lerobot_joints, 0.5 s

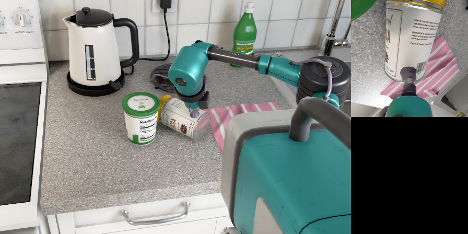R joints -35 106 52 83 -104 86 -13, 424 -491 77, 5 -40 -91, 34 -85 40, 0. Torso joints 437. Camera 40 244 685, 41 -69 -60, -84 -54 5
{"j1.pos": -34.6, "j2.pos": 106.4, "j3.pos": 51.7, "j4.pos": 83.4, "j5.pos": -104.2, "j6.pos": 86.4, "j7.pos": -12.5, "grip.pos": 0, "t1.pos": 436.6}

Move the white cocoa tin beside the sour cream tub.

{"j1.pos": -34.9, "j2.pos": 106.4, "j3.pos": 51.6, "j4.pos": 83.4, "j5.pos": -104.2, "j6.pos": 86.0, "j7.pos": -12.5, "grip.pos": 100, "t1.pos": 436.5}
